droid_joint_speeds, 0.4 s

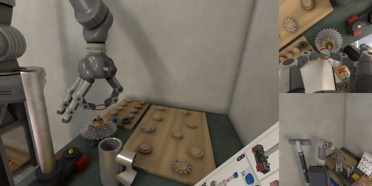R joints 16 7 -21 138 -5 41 117, 349 -203 113, 1 0 -100, -98 -19 -1, 32, tips 0 -30 158, 30 111 168, 0 25 160, -30 114 166. Torso joints 722. Camera 259 -678 320, 43 85 -31, 90 -44 4

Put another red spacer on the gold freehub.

[0.13, 0.19, 0.00, 0.04, 0.23, -0.25, -0.22, 0.89, 0.000, 0.000, 0.000, 0.000, 0.000, 0.000, 0.000, 0.000, 0.000, 0.000, 0.000, 0.000, 0.000]
